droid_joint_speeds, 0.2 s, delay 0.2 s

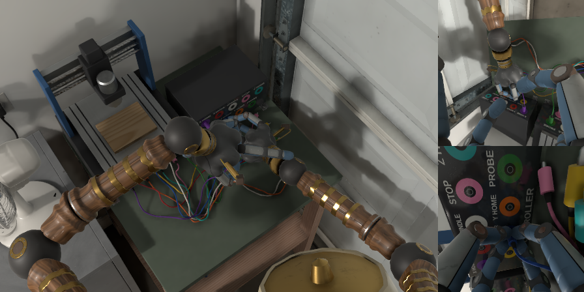R joints 30 42 -80 71 3 -6 -95, 917 44 864, 79 58 -21, -54 49 -68, 7, tips 0 -11 176, 12 1 176, 0 16 178, -15 1 178. L joints 45 71 -75 118 75 -80 53, 666 45 1101, 26 -44 -86, -91 17 -37, 31, tips 0 25 163, 143 0 160, 0 -25 163, -146 0 157. Torso joints 354. Base. Camera 4 114 2301, 50 -2 -87, -8 -100 -3

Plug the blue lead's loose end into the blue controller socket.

[0.10, 0.21, -0.32, -0.02, 0.25, 0.07, 0.03, 1.00, 0.000, 0.000, 0.000, 0.000, 0.000, 0.000, 0.000, 0.000, 0.000, 0.000, 0.000, 0.000, 0.00, 0.00, 0.00, 0.00, 0.00, 0.00, 0.00, 0.84, 0.000, 0.000, 0.000, 0.000, 0.000, 0.000, 0.000, 0.000, 0.000, 0.000, 0.000, 0.000, -0.001, 0.000, 0.000, 0.00]
